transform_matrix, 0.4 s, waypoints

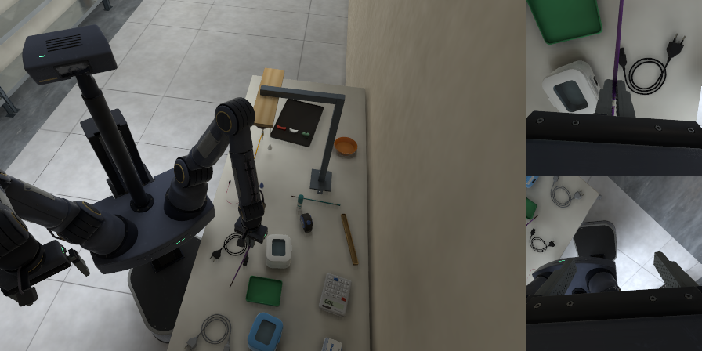R 373 -245 579, 0 0 -100, 0 -100 0, 110. L 328 276 151, 2 -3 -100, -86 -51 0, 5. Base. Camera 852 -33 1334, -51 35 -79, 55 84 2
right matrix: 1.000 0.000 -0.003 0.373 0.000 -1.000 0.000 -0.245 -0.003 0.000 -1.000 0.579; gripper: 0.110
left matrix: 0.510 -0.860 0.017 0.328 -0.860 -0.510 -0.034 0.276 0.038 0.003 -0.999 0.151; gripper: 0.005
base: 0.000 0.000 0.000

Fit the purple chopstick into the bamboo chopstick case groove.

right matrix: 1.000 0.000 -0.002 0.372 0.000 -1.000 0.000 -0.245 -0.002 0.000 -1.000 0.580
left matrix: 0.510 -0.860 0.018 0.327 -0.859 -0.510 -0.034 0.277 0.039 0.002 -0.999 0.151; gripper: 0.000
base: 0.067 0.012 -0.144
